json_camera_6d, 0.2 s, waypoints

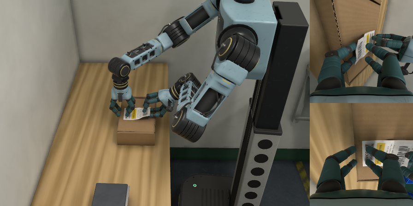R -136 35 1491, 1 78 62, 100 1 -3, 20, tips 19 -18 131, 19 17 130, -19 18 130, -19 -19 131. L -29 29 1482, -78 48 40, -63 -61 -48, 18, tips 19 17 131, 19 -17 131, -19 -19 131, -19 17 131. Base. Camera 1045, 0 -78 -63
{"right": {"position": [-0.136, 0.035, 1.491], "rotation": [0.024, -0.625, 0.780, 1.000, 0.006, -0.025], "gripper": 0.020, "thumb": [0.019, -0.018, 0.131], "index": [0.019, 0.017, 0.130], "middle": [-0.019, 0.018, 0.130], "ring": [-0.019, -0.019, 0.131]}, "left": {"position": [-0.029, 0.029, 1.482], "rotation": [-0.015, 0.627, -0.779, -0.629, -0.612, -0.480], "gripper": 0.018, "thumb": [0.019, 0.017, 0.131], "index": [0.019, -0.017, 0.131], "middle": [-0.019, -0.019, 0.131], "ring": [-0.019, 0.017, 0.131]}, "base": [0.000, 0.000, 0.000]}

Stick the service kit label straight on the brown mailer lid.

{"right": {"position": [-0.136, 0.041, 1.496], "rotation": [0.026, -0.626, 0.779, 1.000, 0.013, -0.023], "gripper": 0.025, "thumb": [0.019, -0.018, 0.131], "index": [0.019, 0.023, 0.133], "middle": [-0.019, 0.020, 0.132], "ring": [-0.019, -0.019, 0.131]}, "left": {"position": [-0.027, 0.028, 1.481], "rotation": [-0.015, 0.628, -0.778, -0.643, -0.603, -0.473], "gripper": 0.018, "thumb": [0.019, 0.017, 0.130], "index": [0.019, -0.016, 0.131], "middle": [-0.019, -0.020, 0.131], "ring": [-0.019, 0.017, 0.131]}, "base": [0.000, 0.000, 0.000]}
